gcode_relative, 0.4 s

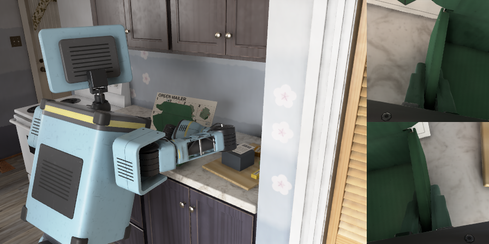R 532 -71 49, 62 -1 -78, -1 -100 1, 9. L 536 144 49, 62 -1 -78, -1 -100 1, 9. Base. Camera -642 -921 765, 75 56 -35, 58 -81 -3

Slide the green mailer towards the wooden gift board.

T1 G91 G1 X0.0 Y0.0 Z0.0 A0.0 B0.0 C0.0 S0.0
T2 G91 G1 X0.0 Y0.0 Z0.0 A0.0 B0.0 C0.0 S0.0
M100 (base) 0.0 -8.0 0.2
